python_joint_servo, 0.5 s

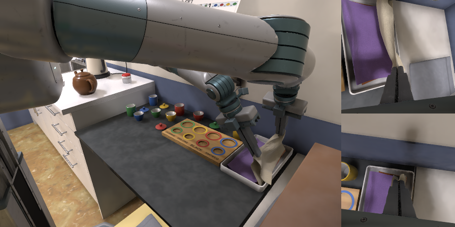R joints 79 20 -106 53 -92 47 19, 841 -169 898, 33 14 -93, 32 -95 -3, 2. L joints 68 -2 -96 74 50 -54 109, 660 -222 897, 36 -37 -85, 27 -83 48, 3. Torso joints 840. Base. Camera 187 -599 1331, 36 82 -45, 91 -42 -4
right.servo_j([1.377, 0.346, -1.845, 0.932, -1.612, 0.829, 0.337])
right.gripper.move(0.002)
left.servo_j([1.195, -0.037, -1.684, 1.284, 0.865, -0.935, 1.904])
left.gripper.move(0.003)
torso.move(0.840)
base.move(0.000, 0.000, 0.000)

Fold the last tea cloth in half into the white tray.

right.servo_j([1.340, 0.284, -1.860, 0.902, -1.638, 0.812, 0.389])
right.gripper.move(0.004)
left.servo_j([1.172, 0.012, -1.717, 1.332, 0.846, -0.947, 1.917])
left.gripper.move(0.005)
base.move(0.000, 0.000, -0.001)
